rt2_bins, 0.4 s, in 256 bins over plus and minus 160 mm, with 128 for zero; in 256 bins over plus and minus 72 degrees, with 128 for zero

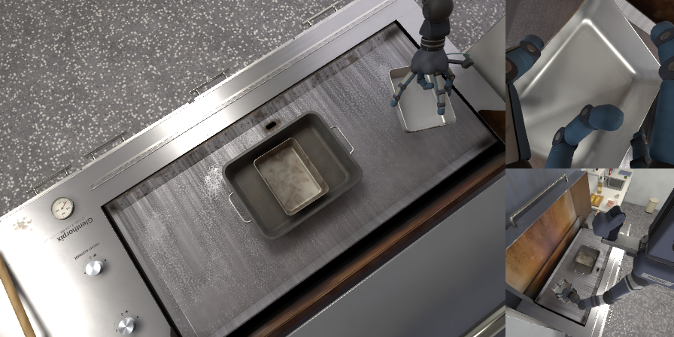R 468 81 237, 60 -23 -77, -36 -93 0, 148, tips 0 -71 148, 86 0 147, -1 93 143, 21 0 94. Base. Camera 570 -598 1275, -19 13 -97, 56 83 0

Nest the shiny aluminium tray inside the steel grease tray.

0 127 128 129 128 128 128 29 128 128 128 128 128 128 128 128 128 128 128 128 128 128 128
